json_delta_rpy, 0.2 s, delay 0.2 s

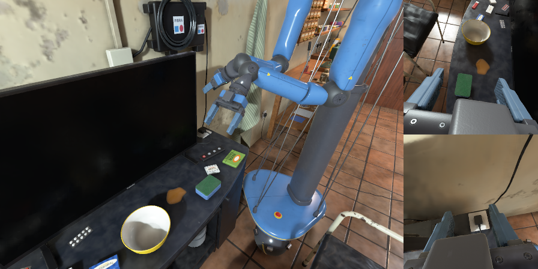R 515 -77 1031, 53 -53 -67, -72 -69 -2, 60. L 517 274 1026, 52 52 -68, 70 -71 0, 88. Camera 612 846 1370, -5 -83 -55, -100 6 0

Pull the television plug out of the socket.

{"right": {"position": {"x": 0.3, "y": 0.2, "z": -0.1}, "rotation": {"roll": -0.2, "pitch": 0.0, "yaw": 0.2}}}
